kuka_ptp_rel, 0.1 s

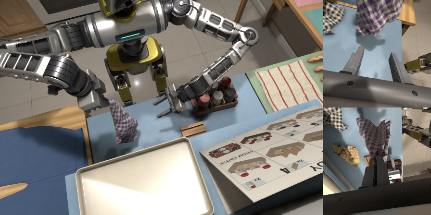R joints 135 42 -103 98 -48 94 -33, 386 -143 1238, -1 20 -98, -100 0 1, 3. L joints 69 55 -81 121 107 -41 -39, 366 29 1009, 0 -82 -57, -100 0 0, 50. Torso joints 450. Base. Camera 713 -22 1849, -38 7 -92, 28 96 -4

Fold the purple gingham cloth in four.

R: GRIP(4.4)
